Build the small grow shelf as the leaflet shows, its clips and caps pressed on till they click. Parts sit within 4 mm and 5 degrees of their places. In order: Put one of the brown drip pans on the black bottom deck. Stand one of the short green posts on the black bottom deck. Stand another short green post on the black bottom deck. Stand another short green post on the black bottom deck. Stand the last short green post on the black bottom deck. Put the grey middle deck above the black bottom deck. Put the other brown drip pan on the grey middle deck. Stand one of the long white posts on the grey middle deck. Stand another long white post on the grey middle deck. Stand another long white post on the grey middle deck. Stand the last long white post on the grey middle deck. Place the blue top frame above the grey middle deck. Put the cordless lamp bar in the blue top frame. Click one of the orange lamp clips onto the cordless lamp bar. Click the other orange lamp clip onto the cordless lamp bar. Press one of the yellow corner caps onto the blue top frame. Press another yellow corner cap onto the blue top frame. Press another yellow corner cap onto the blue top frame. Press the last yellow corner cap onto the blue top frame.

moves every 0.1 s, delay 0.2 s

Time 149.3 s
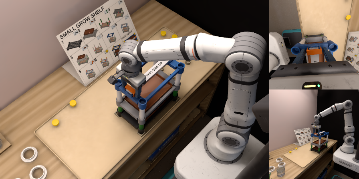C556 R500751419500600499427501568063e578655386

R502472504499499501500
R504472510498498502505
R508469520497498503500
R512465528496497503500
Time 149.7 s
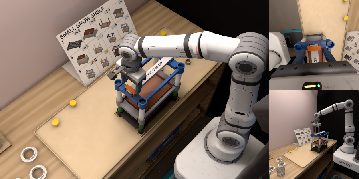C556 R500743420500600499427501568063e581654385

R515464533495496504500
R515466535494496505500
R515468536494495505500
R516470537494495504500
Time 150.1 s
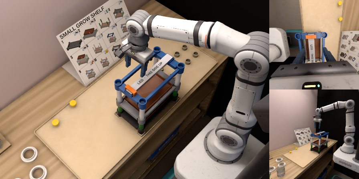C556 R505728431494600493423501564063e585654386

R517473538494495504500
R517476540494495505500
R518482541493495505500
R518488542492495504500
